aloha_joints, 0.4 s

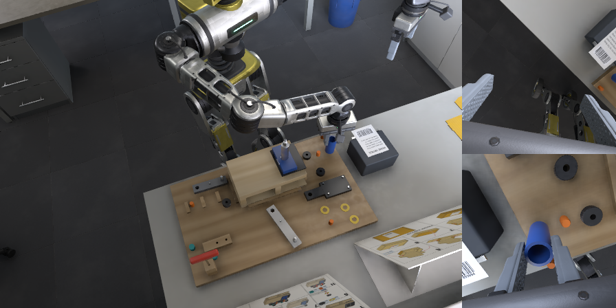R joints 78 -4 -96 65 -99 80 101, 454 78 89, 0 0 -100, -51 -86 0, 30. L joints 134 63 -128 97 108 -90 37, 431 364 310, 1 0 -100, 17 -99 0, 110. Torso joints 440. Base. Camera 833 -533 1109, -47 27 -84, 62 78 -10
[2.337, 1.102, -2.225, 1.693, 1.890, -1.576, 0.654, 1.00, 1.362, -0.071, -1.683, 1.130, -1.724, 1.398, 1.762, 0.27, 0.440, 0.000, 0.000, 0.000]

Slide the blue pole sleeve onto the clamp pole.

[2.337, 1.102, -2.225, 1.694, 1.891, -1.576, 0.655, 1.00, 1.480, 0.045, -1.609, 1.322, -1.651, 1.510, 1.817, 0.11, 0.440, 0.000, 0.000, 0.000]
